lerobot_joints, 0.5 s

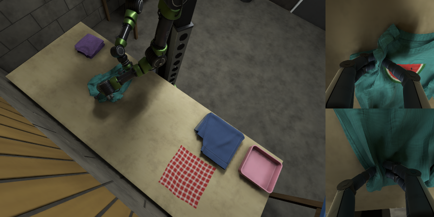R joints -45 -6 84 40 -68 98, 283 76 19, 1 0 -100, 42 -91 0, 16, tips 0 -16 145, 12 15 147, -12 19 146. L joints 2 3 75 40 -66 100, 496 173 18, 0 0 -100, 43 -90 0, 11, tips 0 13 145, 12 -13 147, -12 -17 146. Torso joints 762. Base. Camera 436 755 1113, -23 -28 -93, -89 45 8
{"right_j1.pos": -45.3, "right_j2.pos": -5.8, "right_j3.pos": 84.4, "right_j4.pos": 40.1, "right_j5.pos": -68.1, "right_j6.pos": 98.3, "right_grip.pos": 12, "right_thumb_x.pos": 0.0, "right_thumb_y.pos": -16.1, "right_thumb_z.pos": 145.2, "right_index_x.pos": 11.5, "right_index_y.pos": 15.0, "right_index_z.pos": 146.8, "right_middle_x.pos": -11.5, "right_middle_y.pos": 18.5, "right_middle_z.pos": 146.4, "left_j1.pos": 2.4, "left_j2.pos": 3.1, "left_j3.pos": 74.5, "left_j4.pos": 40.5, "left_j5.pos": -65.8, "left_j6.pos": 99.5, "left_grip.pos": 9, "left_thumb_x.pos": 0.0, "left_thumb_y.pos": 12.8, "left_thumb_z.pos": 145.5, "left_index_x.pos": 11.5, "left_index_y.pos": -12.6, "left_index_z.pos": 146.5, "left_middle_x.pos": -11.5, "left_middle_y.pos": -17.4, "left_middle_z.pos": 146.3, "t1.pos": 762.2, "forward.pos": 0.0, "left.pos": 0.0, "turn_left.pos": 0.0}

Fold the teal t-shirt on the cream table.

{"right_j1.pos": -45.3, "right_j2.pos": -5.8, "right_j3.pos": 84.1, "right_j4.pos": 40.3, "right_j5.pos": -67.9, "right_j6.pos": 98.0, "right_grip.pos": 0, "right_thumb_x.pos": 0.0, "right_thumb_y.pos": -8.2, "right_thumb_z.pos": 145.4, "right_index_x.pos": 11.5, "right_index_y.pos": 5.0, "right_index_z.pos": 146.1, "right_middle_x.pos": -11.5, "right_middle_y.pos": 10.0, "right_middle_z.pos": 146.5, "left_j1.pos": 2.4, "left_j2.pos": 3.2, "left_j3.pos": 74.3, "left_j4.pos": 40.5, "left_j5.pos": -65.8, "left_j6.pos": 99.5, "left_grip.pos": 0, "left_thumb_x.pos": 0.0, "left_thumb_y.pos": 9.0, "left_thumb_z.pos": 145.2, "left_index_x.pos": 11.5, "left_index_y.pos": -3.8, "left_index_z.pos": 146.2, "left_middle_x.pos": -11.5, "left_middle_y.pos": -10.2, "left_middle_z.pos": 146.6, "t1.pos": 761.9, "forward.pos": 0.0, "left.pos": -0.1, "turn_left.pos": 0.0}
